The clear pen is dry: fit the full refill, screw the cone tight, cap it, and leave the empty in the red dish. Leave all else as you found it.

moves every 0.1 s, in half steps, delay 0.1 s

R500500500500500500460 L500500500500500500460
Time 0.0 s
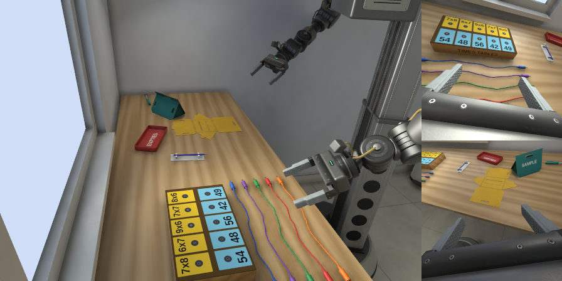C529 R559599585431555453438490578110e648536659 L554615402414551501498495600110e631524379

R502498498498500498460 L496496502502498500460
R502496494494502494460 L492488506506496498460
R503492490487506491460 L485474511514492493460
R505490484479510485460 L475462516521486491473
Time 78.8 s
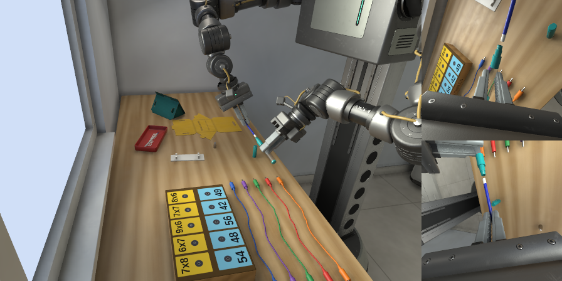C529 R533607480546588495414544475005e494524540 L545616449436577494567559544013e610566386

R502500494
R503502492
R505502489
R508504481
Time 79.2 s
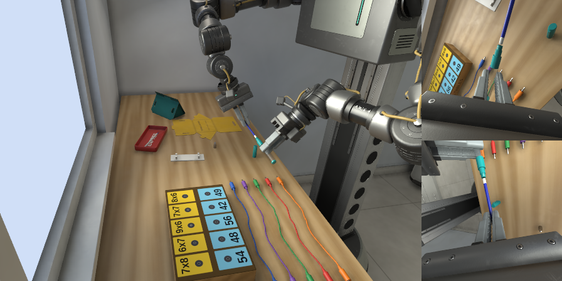C529 R534607478546588495414544475005e495524538 L545616449436577494567559544013e610566386

R512506472
R515510467
R518510464
R516510462
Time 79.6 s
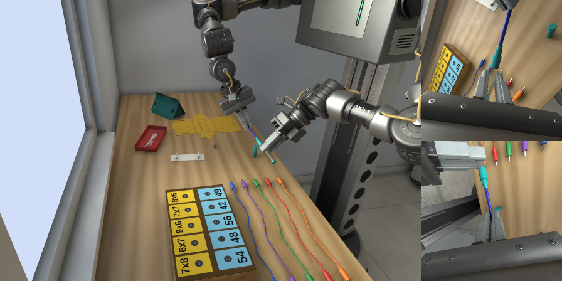C529 R536609472547588496414544475005e498525531 L545616449436577494567559544013e610566386

R514508466497500501500
R511506476
R507504486500500500521
hold
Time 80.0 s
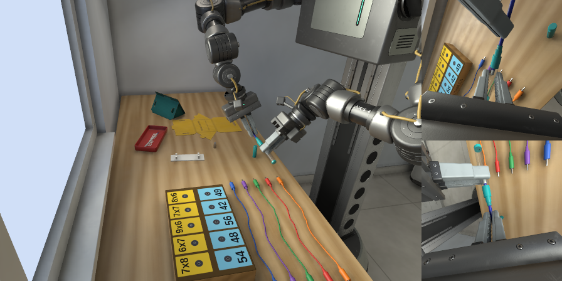C529 R539611466546588495414544474005e500526526 L545616449437577494567559544013e610566386

hold
R500500500
hold
hold
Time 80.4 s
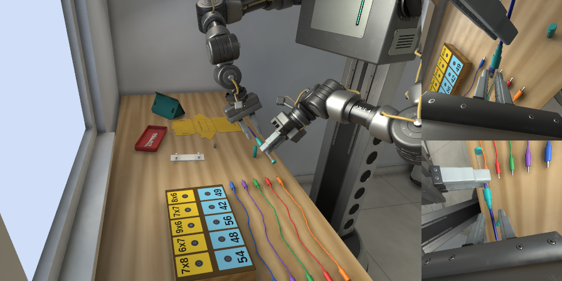C529 R539611465546588495414544474026e500527525 L545616449436577494567559544013e610566386

R495486494
R488472489500500500504
R476468496499500504500
R466476508500498510500 L500500500503502499500
R453504533500496517500 L497502501511504498500e497472476
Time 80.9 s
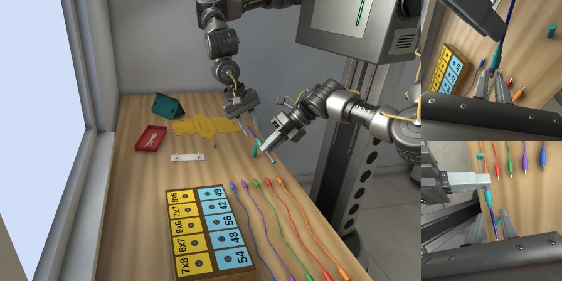C529 R536606464544589495413542474030e499521525 L545616449437577494567559544013e610565385

R447532561500494524500 L496504499521506495500
R442546574500494529500 L495504497529510493500e523464460
R441548576501494530500 L497504498534512492500
R441550576501494530500 L497502498537512491500
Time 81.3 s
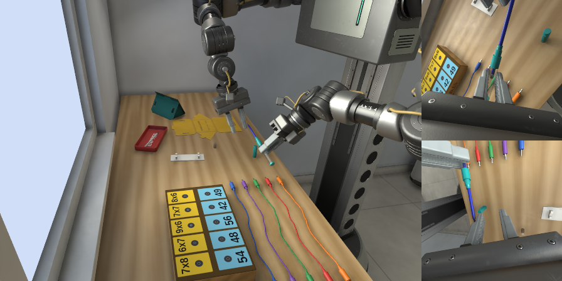C529 R524612477528596497408525471030e495521536 L544617449440579510572548549013e614558377

R442550574501494530500e488504543 L497502498537512491500
R443548573504494529500 L495502497537512489500
R446548569504494527500 L495504497535512488500
R463548547502496518500 L497504498535512488500
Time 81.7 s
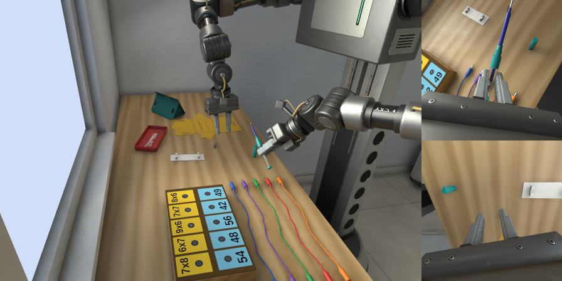C529 R512623493506600500406506467030e493523545 L543617448448577537580528553013e619553372

R483546522 L497502498535512488500
R496528507501498503500 L498500496535512485500
R500510500 L499500494535512485500
L499500497532512485500
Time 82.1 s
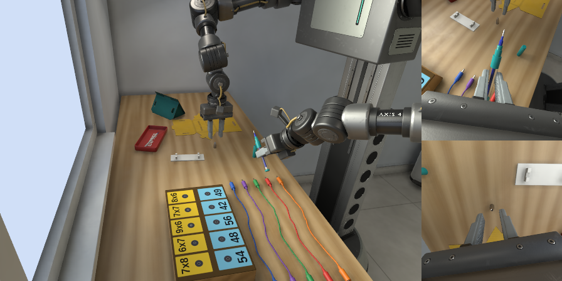C529 R508631497500600500406500465030e494527546 L542618447460569560586506551013e619551371

L499500497529512486500
L498498499522510489500
L498498499513506492500
L500500500505504496500
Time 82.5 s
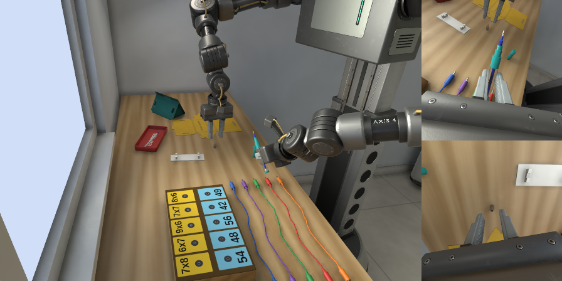C529 R508631497500600500406500465030e494527546 L542618447471560575589489544013e615551372

L503500499503502499500
hold
L500500500
R500502500
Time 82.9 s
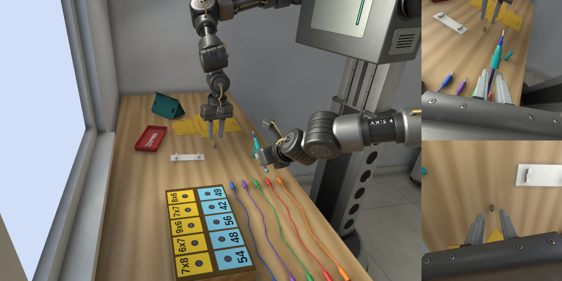C529 R508631497500600500406500465030e494527546 L542618446472559576590487542013e615551372

R500518500
R500536500
R498542499
R500540500
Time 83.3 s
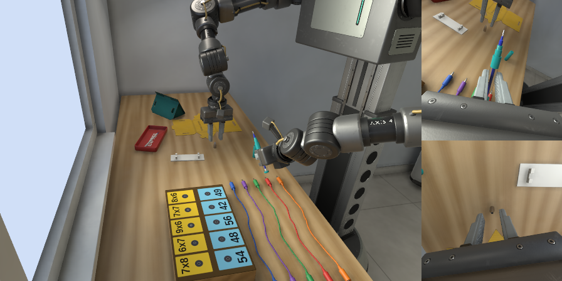C529 R508636497500600500406500465030e495531545 L542618447472559576590488542013e615551372

R500528500
R500516500
R500506500
hold
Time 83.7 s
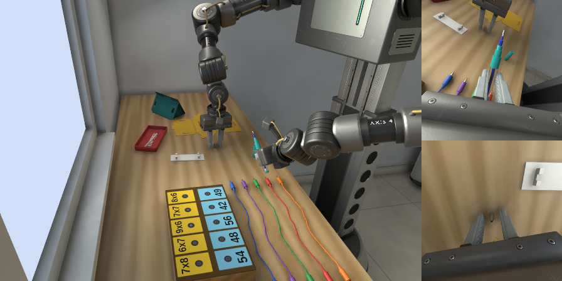C529 R508641497500600500406500465030e496534544 L542618447472559576590488542013e615551372

hold
R500500500500500500470
hold
hold
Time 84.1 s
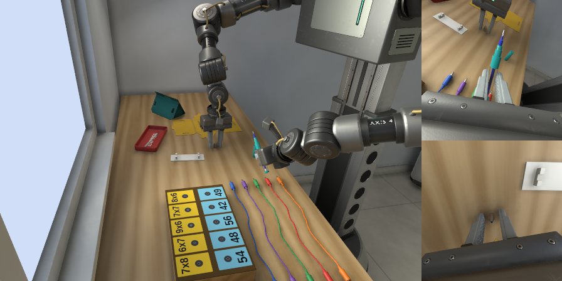C529 R508641497500600500406500465013e496534544 L542618447472559576590488542013e615551372

hold
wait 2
R500480500
R501460498
R510442485493502496500
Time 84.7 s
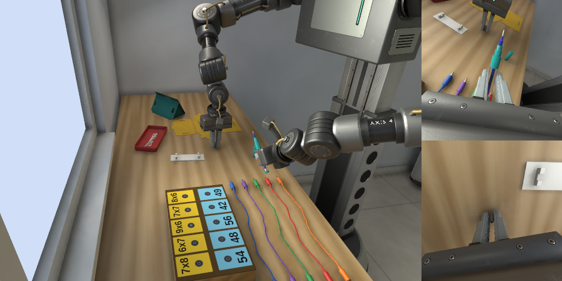C529 R508638497500600500406500465010e495531545 L542618447472559576590487542013e615551372

R524432468487504491500
R535426449479504485500
R544428436475504480500
R546428429473504479500
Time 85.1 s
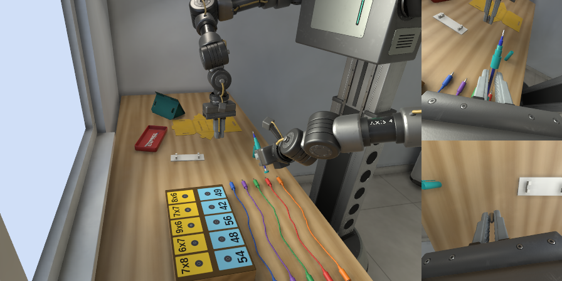C529 R513624489508599488406503467010e493525549 L542618447472559576590488542013e615551372

R546430429471504478500
R546430429471504478500
R544428431471504478500
R543428433473504479500e497494508
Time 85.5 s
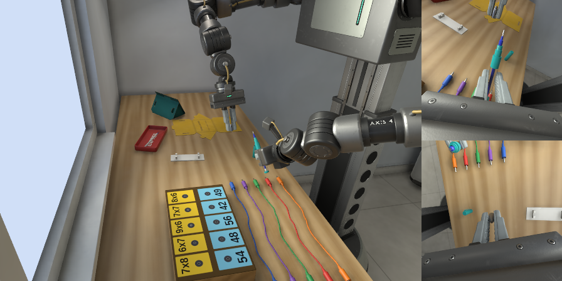C529 R523608473522592468406512468010e492523552 L542618447472559576590488542013e615551372

R543432433473504479500e499498502
R542454439478502483500
R533482448485502487500
R522506464
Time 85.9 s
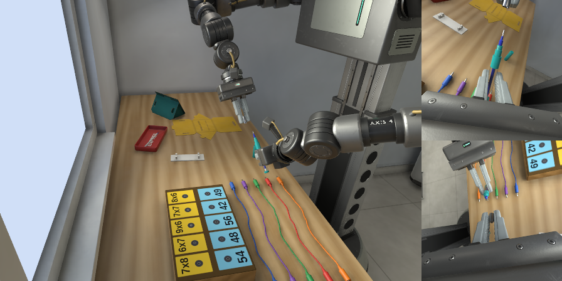C529 R532597460533581452407519468010e492525550 L542618447472559576590488542013e615551372

R513516480
R506514492
R503506499
hold
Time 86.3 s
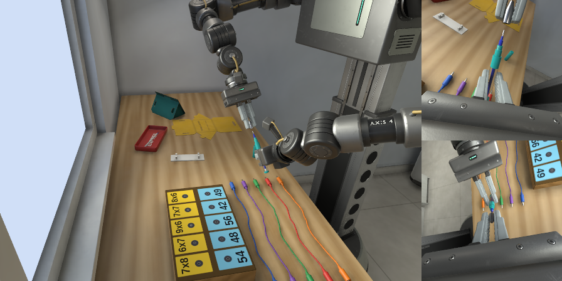C529 R535599456534580451407520468010e493527548 L542618446472559576590488542013e615551372

hold
R500500500487472515500
R500500500476446532500
R499500502472436541500
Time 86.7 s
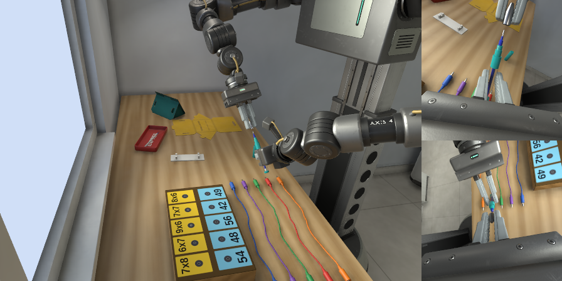C529 R535599456535580450412510454010e493526547 L542618446472559576590488542013e615551372

R500500500472434541500
R500498500472434541500
R500500500473436540500
R500500500472434541500
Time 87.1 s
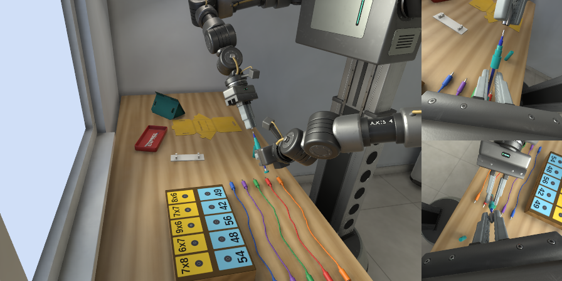C529 R535599456534580450446474420010e492522546 L542618447472559576590488542013e615551372

R500500500474438538500
R500498500483460525500
hold
hold
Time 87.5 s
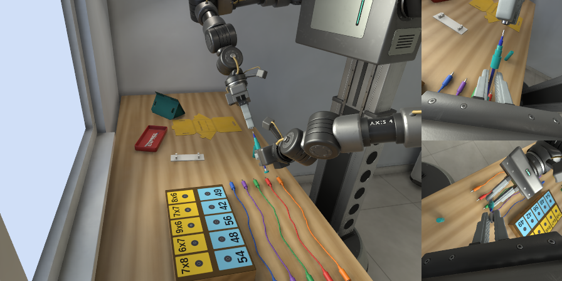C529 R535599456534580451484453413010e492520545 L542618447472559576590488542013e615551372

hold
R504508498
R507518493
R510522490
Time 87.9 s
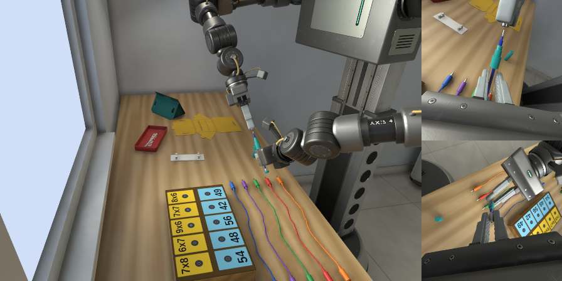C529 R535601455534580451484453413010e493521544 L542618447472559576590488542013e615551372

R511520488
R508516488
R506514492
R503508495
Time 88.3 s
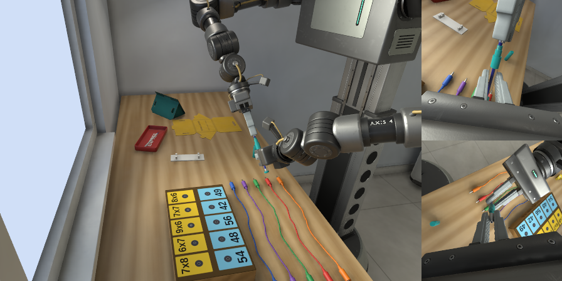C529 R537605453534580451484453413010e494524541 L542618446472559576590488542013e615551372

R502504497501506496500
R501502498513536477500
R501502498529568457500e504520505
R501502498536582447500
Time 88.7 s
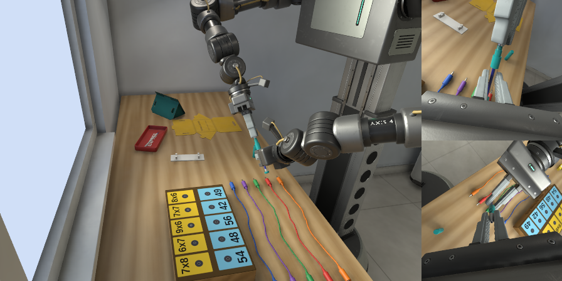C529 R537605453535579450455467417010e494527542 L542618446472559576590487543013e615551372

R501502498536586447500
R500502500537586445500
R500502500537586445500
R502502501539586447500
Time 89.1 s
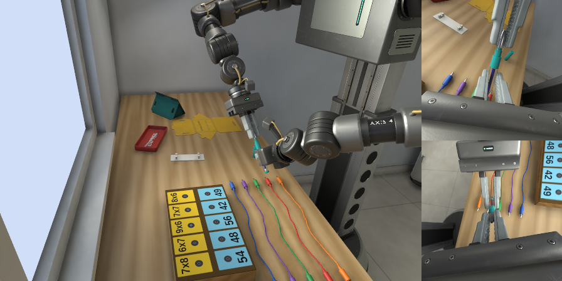C529 R537605452535579450410514459010e496534544 L542618446472559576590487542013e615551372

R502500501538586448500
R500500500536586447500
R500500500536586447500
R500500500537586445500
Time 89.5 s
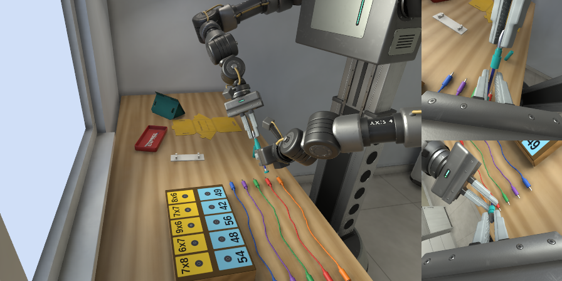C529 R537605452534580450419552528010e498540546 L542618447472559576590488542013e615551372

R502500501537586445500e509520501
R502502501537586445500
R503500499537586445500
R502500501537586445500
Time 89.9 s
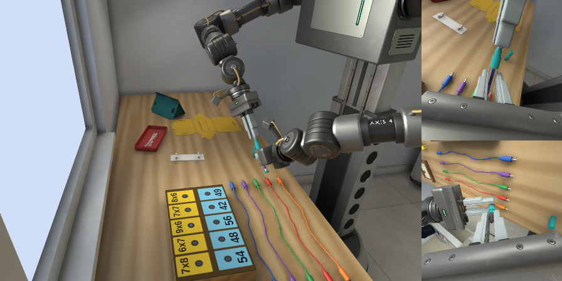C529 R538606452534579450479558578010e500545547 L542618447472559576590488542013e615551372

R500500500537586445500
R500500500537586445500
R501500498537586445500
R503500499537586445500
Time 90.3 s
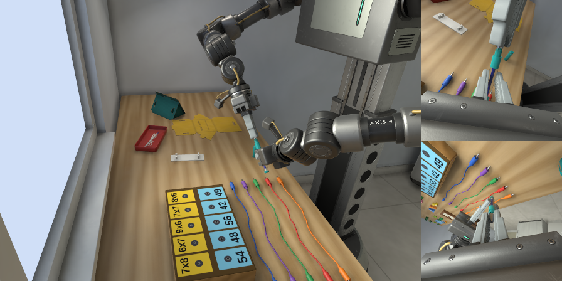C529 R537606452534580450551529581010e503551547 L542618446472559576590488542013e615551372

R502500501537586445500
R500500500537586445500
R500500500537586445500
R500500500537586445500
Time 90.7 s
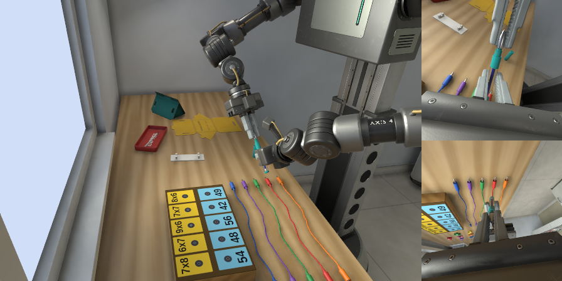C529 R537606452534580450592482534010e506556547 L542618447472559576590488542013e615551372

R500500500537586445500
R500500500537586445500e511514498
R500500500537586445500e500500500
R500500500537586445500
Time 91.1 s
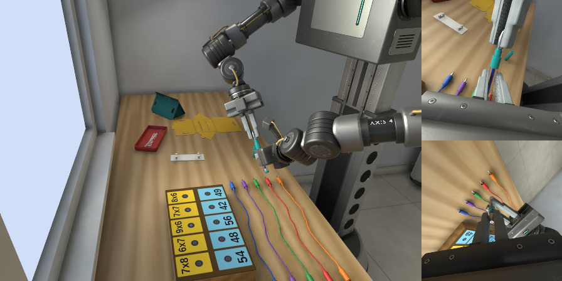C529 R538606452535580450577445466010e508558546 L542618446472559576590488542013e615551372

R500498500534580450500e506508499
R500498500521550469500
R500498500508518488500
hold
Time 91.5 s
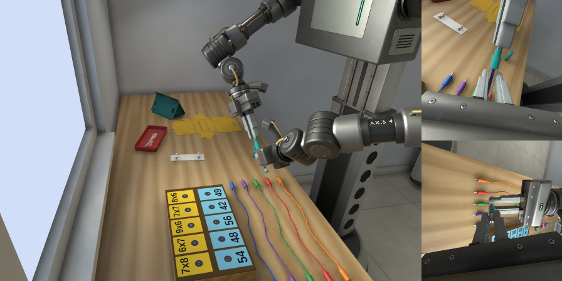C529 R538606452535580450543439433010e509559546 L542618447472559576590487543013e615551372

hold
R500500500500500500510
R500500500500500500508
hold
hold
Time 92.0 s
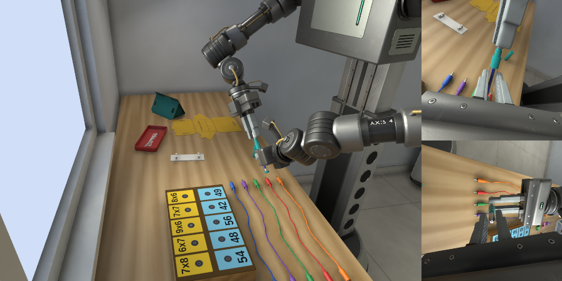C529 R538606452535580451542440433019e509559546 L542618446472559576590487542013e615551372

R500500500498496503500
R500500500485466521500
R500500500472434541500
R499498502465418551500
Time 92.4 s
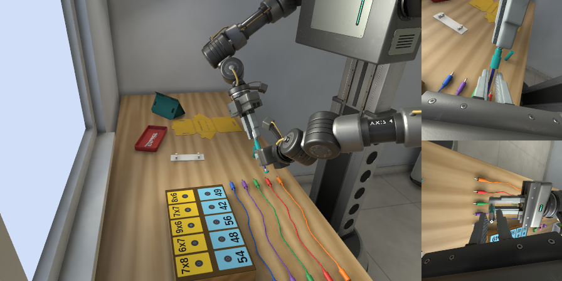C529 R538606452535580450559441446018e508558546 L542618447472559576590488542013e615551372

R501500503462416552500
R502500501462416552500
R500500500464416553500
R500498500464416553500
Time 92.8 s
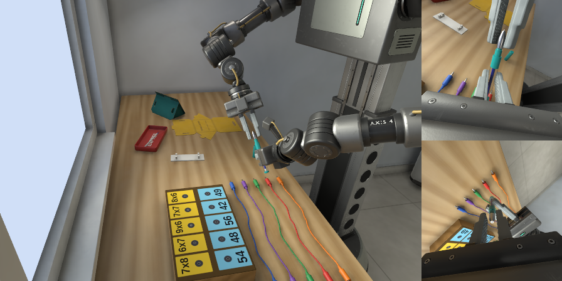C529 R538606452535579450593465510018e505554547 L542618447472559576590488542013e615551372

R500498500464416553500
R500500500464416553500e483472500
R500500500464416553500
R499500502464416553500
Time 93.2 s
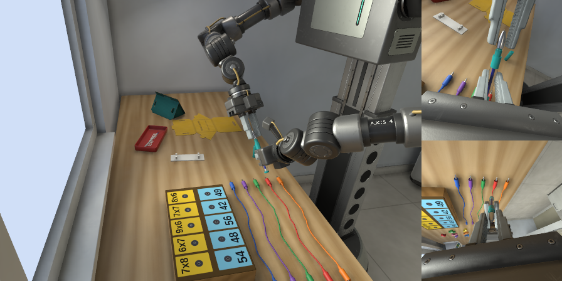C529 R538606452534580450573510568018e502548547 L542618447472559576590488542013e615551372

R500500500462416552500
R502500501462416552500
R502500501464416553500
R500498500464416553500
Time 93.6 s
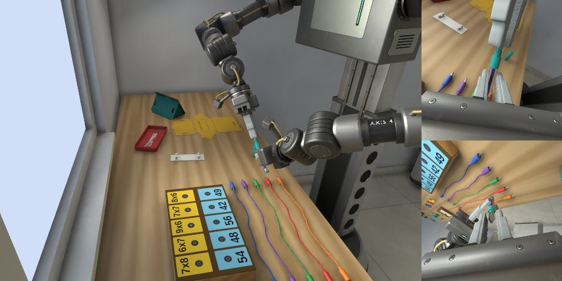C529 R538606452535579450510550586018e500544546 L542618447472559576590488542013e615551372

R500498500464416553500
R500500500464416553500
R500500500464416553500e488468492
R500500500463416550500
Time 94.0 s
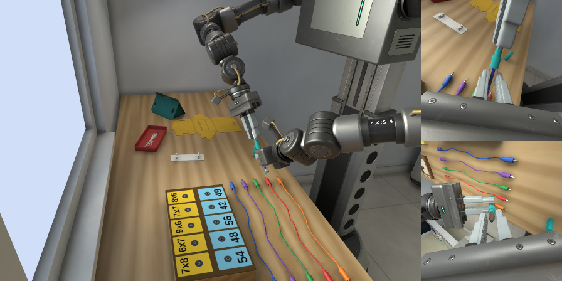C529 R538606452534580450441559554018e497538545 L542618446472559576590488542013e615551372

R500498500462416552500
R500500500464418553500
R502500501464416553500
R502498501464416553500
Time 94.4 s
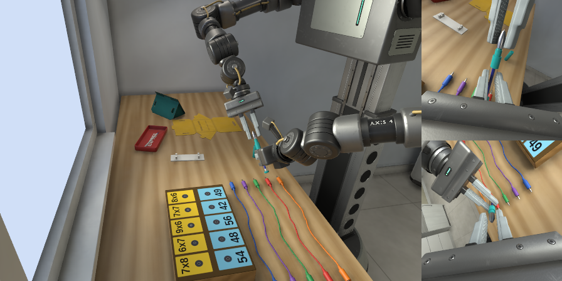C529 R538606452534580450407534491018e496532543 L542618447472559576590488542013e615551372

R500500500464416553500
R500500500464416553500
R499500502465418551500e495468489
R499500502463416550500
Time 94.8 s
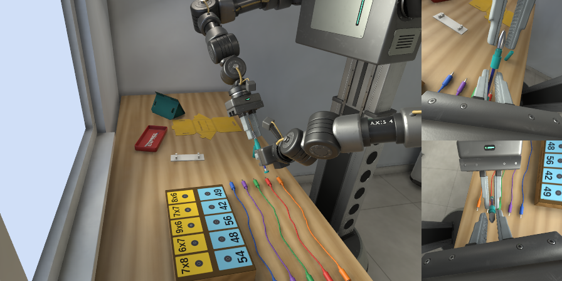C529 R538606452534580450427489432018e494526541 L542618446472559576590488542013e615551372

R500498500465420548500
R500500500479452531500
R500500500492482512500
hold
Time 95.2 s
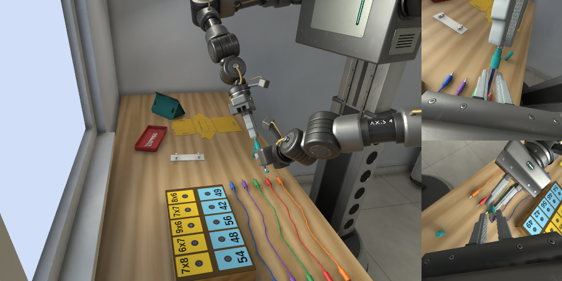C529 R538606452534580450471459414018e494522540 L542618446472559576590488542013e615551373

R500500500500500500482
hold
hold
hold
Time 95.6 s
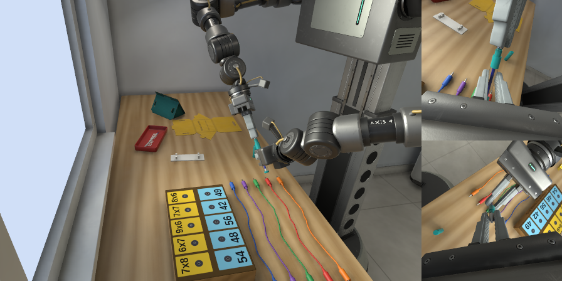C529 R538606452535579450471459414011e494522540 L542618447472559576590488542013e615551373

R500500500503506495500
R500500500516536477500
R500500500528566459500
R502500501534580450500
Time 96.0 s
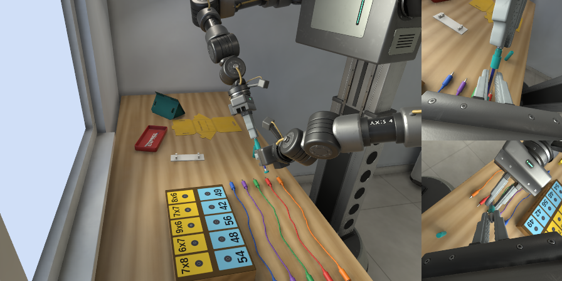C529 R538606452535580450452470418010e494525541 L542618446472559576590487542013e615551373

R502500501536584447500
R502500501536584447500e503522509
R500500500536584447500
R500500500535582449500
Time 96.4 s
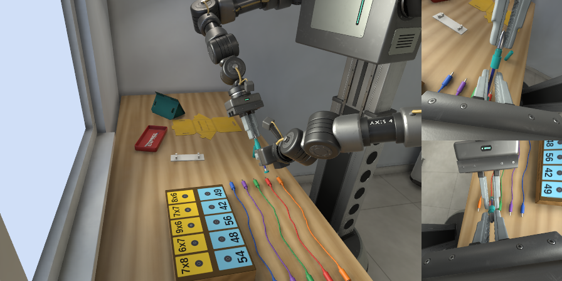C529 R538606452535579450409515461010e495531543 L542618447472559576590488542013e615551372

R500500500536584447500
R500500500536582447500
R502500501536584447500
R502500501538584448500
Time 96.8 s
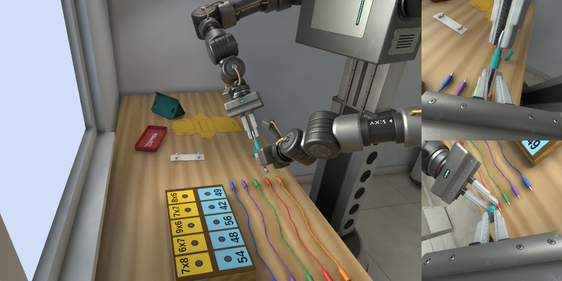C529 R538606452535579450419552527010e497537545 L542618447472559576590488542013e615551372

R500500500536582447500
R500500500536584447500
R500500500536584447500
R500498500536584447500
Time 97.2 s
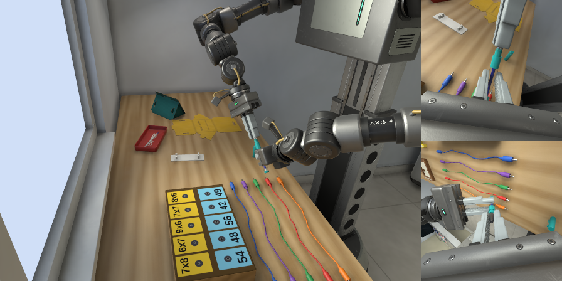C529 R538606452534580450477559578010e499543546 L542618447472559576590488542013e615551372

R502500501536584447500e509518501
R502500501536584447500
R500500500536582447500
R500500500536582447500
